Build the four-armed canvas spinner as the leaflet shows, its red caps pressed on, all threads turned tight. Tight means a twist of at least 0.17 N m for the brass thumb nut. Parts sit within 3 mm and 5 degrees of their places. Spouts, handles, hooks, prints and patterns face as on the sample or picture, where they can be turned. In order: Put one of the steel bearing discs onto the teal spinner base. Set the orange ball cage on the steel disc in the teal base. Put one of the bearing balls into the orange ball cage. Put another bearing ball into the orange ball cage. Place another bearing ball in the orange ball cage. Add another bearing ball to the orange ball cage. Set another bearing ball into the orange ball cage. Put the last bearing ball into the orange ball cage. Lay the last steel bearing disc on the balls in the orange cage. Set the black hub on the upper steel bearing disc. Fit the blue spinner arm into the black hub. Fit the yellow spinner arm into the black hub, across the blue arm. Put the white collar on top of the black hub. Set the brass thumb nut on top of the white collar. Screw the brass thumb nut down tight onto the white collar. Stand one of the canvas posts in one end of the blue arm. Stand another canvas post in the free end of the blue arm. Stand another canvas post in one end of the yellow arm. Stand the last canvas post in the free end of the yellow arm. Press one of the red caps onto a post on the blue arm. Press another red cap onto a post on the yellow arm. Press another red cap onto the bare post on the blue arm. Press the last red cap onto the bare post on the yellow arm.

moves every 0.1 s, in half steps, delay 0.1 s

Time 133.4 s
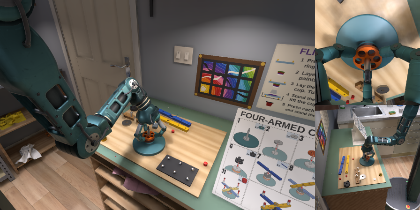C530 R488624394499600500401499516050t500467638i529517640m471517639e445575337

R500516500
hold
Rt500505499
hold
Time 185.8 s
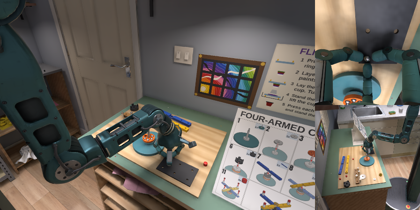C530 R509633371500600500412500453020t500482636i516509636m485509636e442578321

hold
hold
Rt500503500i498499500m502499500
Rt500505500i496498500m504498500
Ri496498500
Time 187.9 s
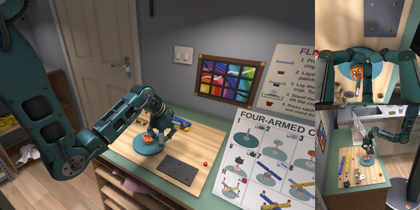C530 R501616379501600500411501454009t500487636i511506636m489506636e442577323

R446448560500506500500m504497497
R441472564499508502500t500503498i497498497m504497497
R444502559499508502500i497498498m503497497
R456526549500506500500m503497497
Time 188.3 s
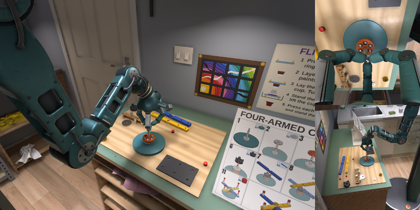C530 R489607392500600500409500459009t500487636i511506636m489506636e445577331

R473550529502504501500m503497497
R490562511
R497556501
R500540500500500500500
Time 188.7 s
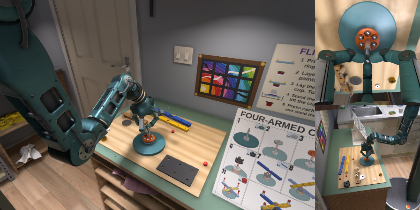C530 R483617397500600500408500461009t500487636i511506636m489506636e443577332

R500520500
hold
hold
Ri497498498m503497498
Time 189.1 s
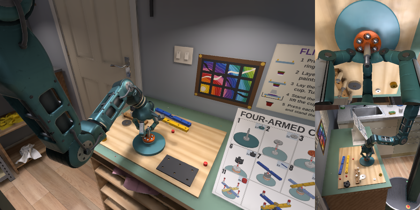C530 R483621397500600500408500461009t500487636i511506636m489506636e443577331

R501500498
R503506497
R506514496500498500500m503497498
R503516497m503497498
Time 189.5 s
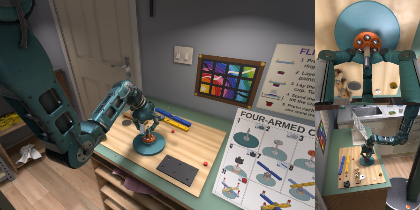C530 R484622397500600500408500461009t500487636i511506636m489506636e443577330

R501514498m503497497
R500508500m503497497
Rm503497497
Rm503497498
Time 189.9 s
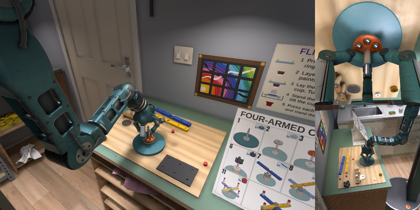C530 R484625397500600500408500460009t500487636i511506636m489506636e442577330

Rm503497498
Rt500502499i498498499m502497499
Rt500501499i499499499m501499499
Rt500499500i501500500m500500499
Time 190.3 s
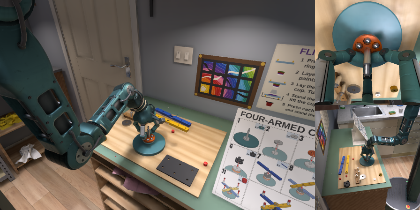C530 R484625397500600500408500460009t500487636i511506636m489506636e442577330

Rt500498500i501501500m499501500
Rt500498500i502501500m498501500
Rt500498500i502501500m498501500
Rt500498500i502501500
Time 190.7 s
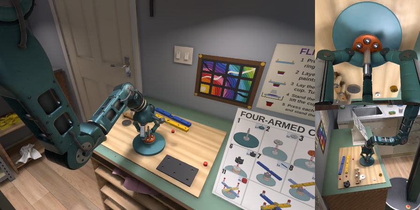C530 R484625397500600500408500460013t500485636i512507636m487507636e442577330

hold
hold
R498496499
R497492501
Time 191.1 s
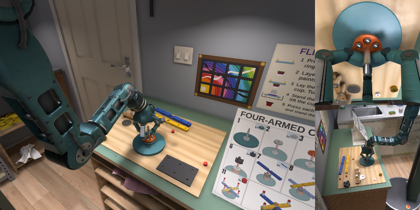C530 R484624397500600500408500460016t500484636i514508636m486508636e442577330

R497488503
R499488504m499500500
R499492502
Ri501501500
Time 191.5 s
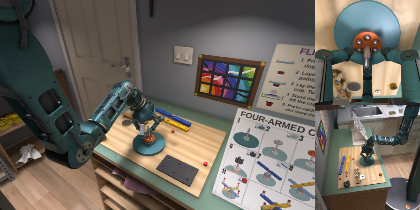C530 R484622397500600500408500460016t500483636i514508636m486508636e443577330

hold
hold
R496496505500504500500t500494500i505503500m495503500
R489492513500510500500t500488501i510505501m490506501
R481486525500518500500t500485502i513508502m486508502
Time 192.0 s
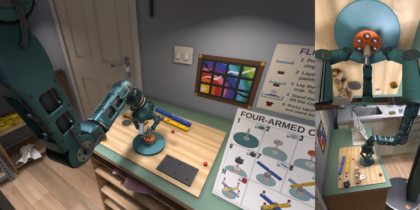C530 R483622398500600500408500461020t500482636i516509636m485509636e443577330

R474484534500526500500t500486507i515509510m485509510
R468484540500530500500t500484515i514508515m487507514
R465486543499534502500t500485513i512507512m488507512
R465490543499534502500i508505506m491505506
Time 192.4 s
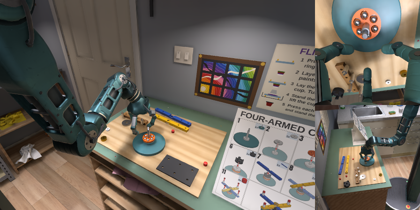C530 R477618405500600500402500481065t500459649i536521649m465520649e443575338

R466496544500534500500
R466498546500534500500
R464500545500534500500t500499500
R464508545500534500500t500499500
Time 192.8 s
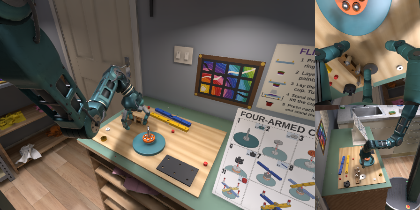C530 R469617415500600500400500507079t500453652i541524652m458524652e443572350

R466516544500534500500
R467522542499532502500
R470524539499528502500
R478520528500522500500
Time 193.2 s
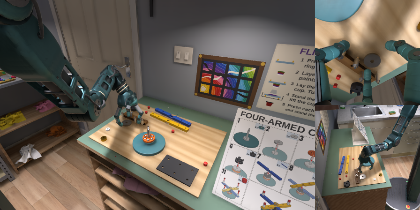C530 R461621424500600500405500531080t500452653i541524652m458524652e441566362

R486512516502514501500
R494506506
R499502502500502500500
hold
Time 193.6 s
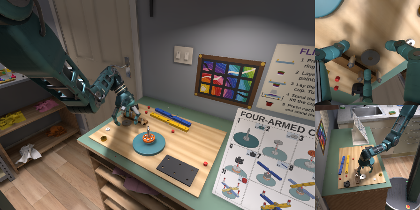C530 R459624427500600500408500539080t500452653i541524652m458524652e440562368

hold
R500512500
R499522502
R499524502
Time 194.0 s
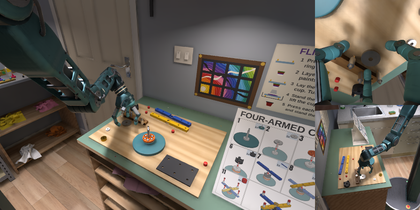C530 R459625427500600500408500540080t500452653i541524652m458524652e440562368

R499522502
R498518499
R497512495
R496506488
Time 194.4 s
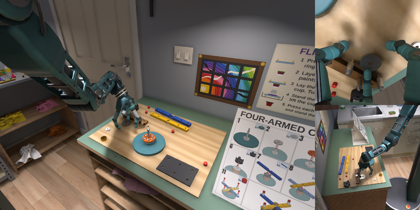C530 R459629427500600500408500540080t500452653i541524652m458524652e440561369

R494504479m500500501
R493504477
R493504477m501499501
R493504477
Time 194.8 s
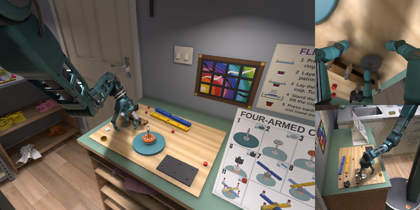C530 R458630424500600501408500540081t500452653i541524652m457525652e439564365

R493504477
R493504477m502499500
R494502479
R497494484m502499500
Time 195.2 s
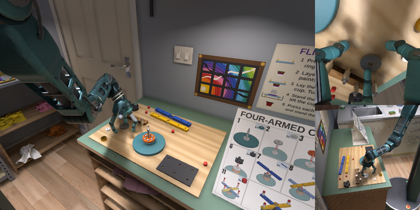C530 R456630420500600501408500540080t500452653i541524652m457525652e439567361

R499484491
R499476497
R498476499m499500500
R500484500
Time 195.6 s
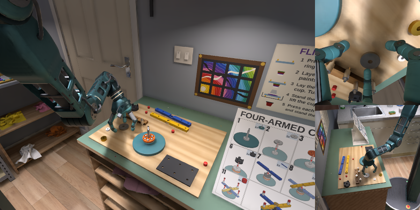C530 R456626418500600500408500540079t500452653i541524652m459524652e439568359

hold
hold
hold
R498502506500504500500t500506497i495497497m505497497
R496504513500508500500t500510491i490494490m510494490
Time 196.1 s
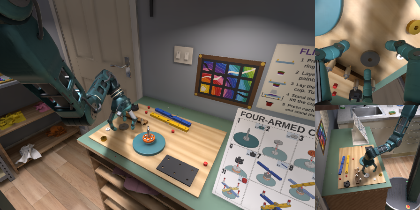C530 R456625418500600500408500540079t500452653i541524652m459524652e439568359

R492508525500514500500t500511489i493496493
R489512532500518500500t500505494i496497493
R490514530500516500500t500504497i499500500m500500501
R493512521500512500500t500505501i492495498m507496499
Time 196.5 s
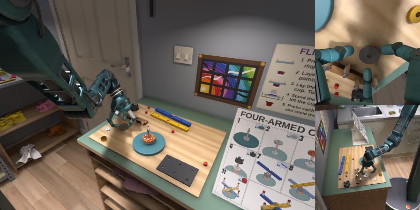C530 R454626423500600500412500548057t500464642i532519644m469518643e438564366

R497506509t500498502i498499497m501499497
Rt500500498i500500498m500500498
Rt500506497i493496496m508496496
R500500500t500500498i501501499m499501499
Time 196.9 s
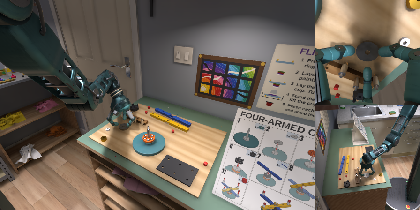C530 R453628426500600500415500553052t500465643i529517641m471517641e438561370

Rt500502499i497498498m503498498
Rt500497499i505503500m495503500
hold
hold
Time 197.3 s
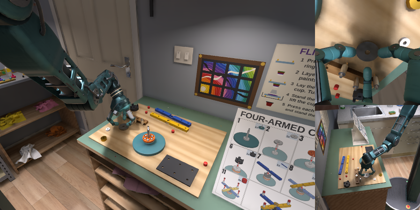C530 R453628426500600500415500553046t500467640i527515639m473515640e438561370

hold
hold
R500508500
R500516500
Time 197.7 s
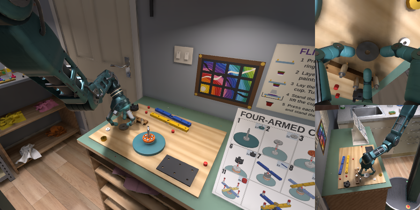C530 R453628426500600500415500553053t500466640i530517639m470517640e438561370

R500524500
R499528502
R499524502
R500516500
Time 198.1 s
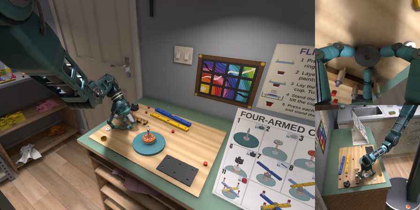C530 R453634426500600500415500553053t500466640i530517639m470517640e438560371

hold
R501504498500502500500
hold
hold
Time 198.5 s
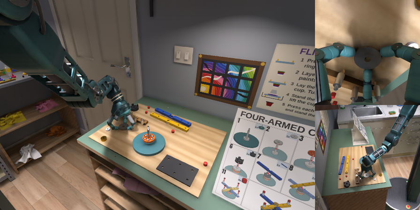C530 R453635426500600500416500553053t500466639i530517639m470517639e438559372

R500506500t500504497i497498497m503499497
R500510500t500506497i495497497m504497497
Rt500500499i499500500m504497498
R499506497t500500501i498499500m502499500
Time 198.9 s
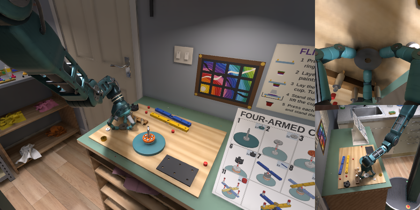C530 R453635426500600500416500554049t500468637i529517637m471517637e438559372

Rt500502500i495497499m505497499
Rt500505499i493496498m507496498
hold
hold
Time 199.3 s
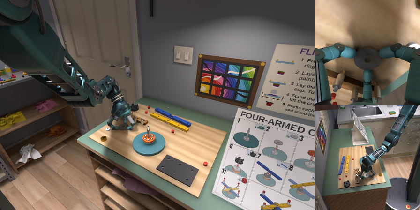C530 R453635426500600500416500554048t500468637i528516637m472516637e438559372

R501502498
R501496498
R503488497
R506478494500498500500
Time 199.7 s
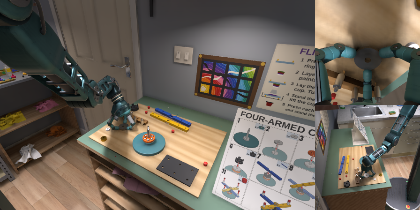C530 R453635426500600500416500554048t500468638i528516638m472516638e438559372

R519466481500496500500
R534456467500492500500
R549448453500490500500
R559440444500488500500
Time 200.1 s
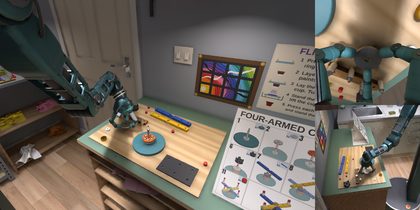C530 R459627421500600500413500550048t500468638i528516638m472516638e440564365

R562436441500486500500
R562436441500486500500
R564438441500486500500
R564444441500486500500
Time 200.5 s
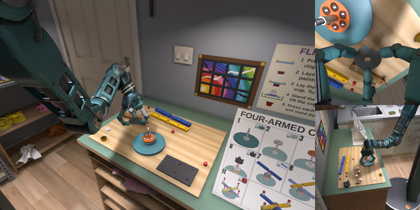C530 R471615410500600500409499542048t500468638i528516638m472516638e444570353

R559460442498486499500
R554478446498488499500
R543496460501490498500
R530506474501492498500
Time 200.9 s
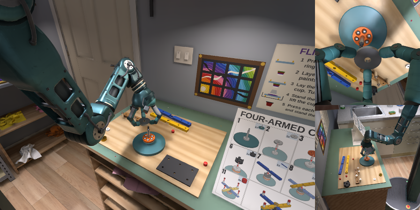C530 R484607398499600500406499533048t500468638i528516638m472516638e447573345

R513506487
R503500497
hold
hold
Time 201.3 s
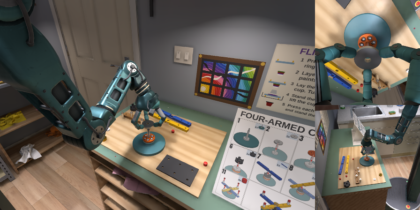C530 R488608394500600500404500530048t500468638i528516638m472516638e448574342

R500508500
R502516501
R500520500
R500522500
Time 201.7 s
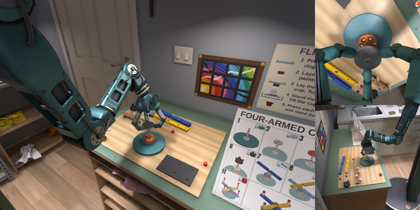C530 R488610394500600500404500530048t500468638i528516638m472516638e447574342

R500522500
R500518500
R498510499
hold
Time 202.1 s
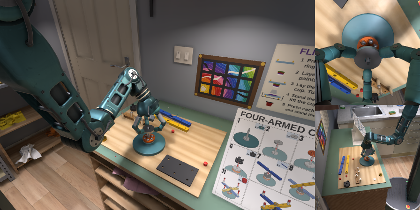C530 R488614394500600500405500530048t500468638i528516638m472516638e447574341

R500498500
hold
R500500500
R500510500
R500524500
R500534500
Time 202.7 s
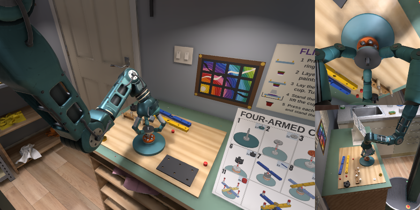C530 R488615394500600500404500530048t500468638i528516638m472516638e447574340

R500536500
R501528498
R500518500t500504496i493496495m505497496
R499510502t500505497i493496496
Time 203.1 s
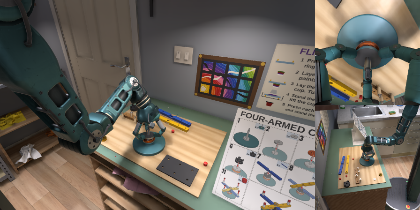C530 R488622394500600500405500530041t500470637i526515637m477513636e446575339

Rm502499499
hold
hold
Rt500502499i497498499
